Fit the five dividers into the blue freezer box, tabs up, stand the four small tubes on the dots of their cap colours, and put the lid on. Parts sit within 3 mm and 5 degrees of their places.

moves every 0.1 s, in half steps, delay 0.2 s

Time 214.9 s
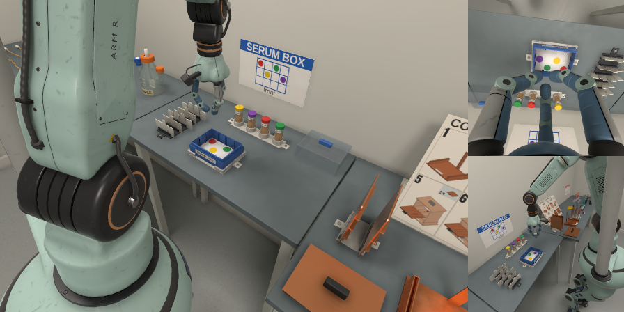C542 R482598407501600499455501590013t500486647i513507646m487507646e467484342

R436542611502506501500
R436542611502506501500
R438544607502506501500
R442552601503506502500
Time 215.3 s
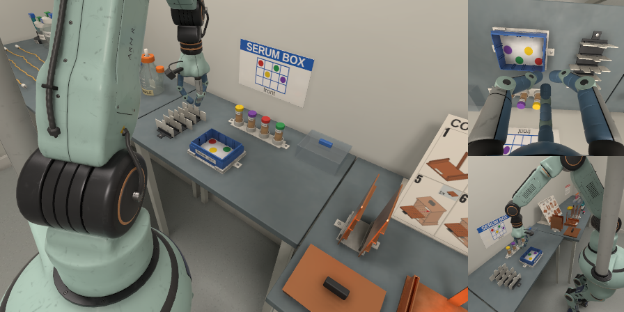C542 R468607431501600499459501591013t500486647i513507646m487507646e463496362

R449560589503506502500
R464564565
R478560540503502499500
R489550522
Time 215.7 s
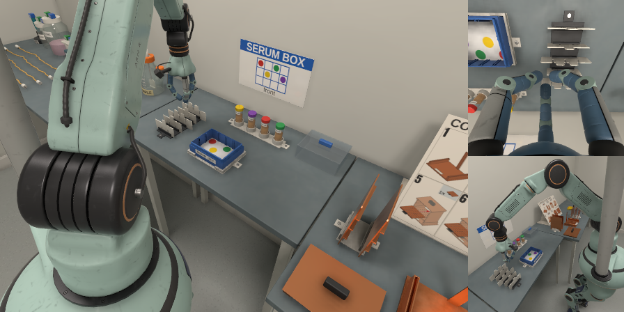C542 R457616449500600499463501593013t500486647i513507646m487507646e459508375

R496540511
R500522504
hold
hold
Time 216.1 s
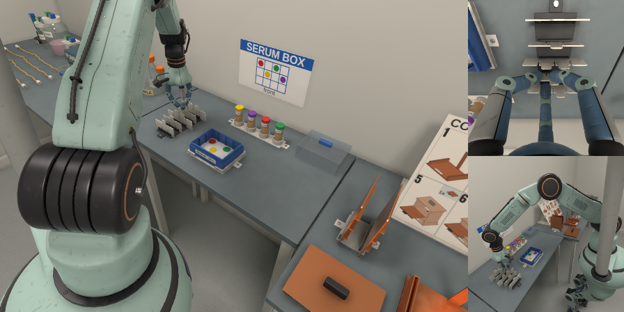C542 R454628455500600500464500593013t500486647i513507646m487507646e457518382

hold
R498500496
R494500494
R492506493
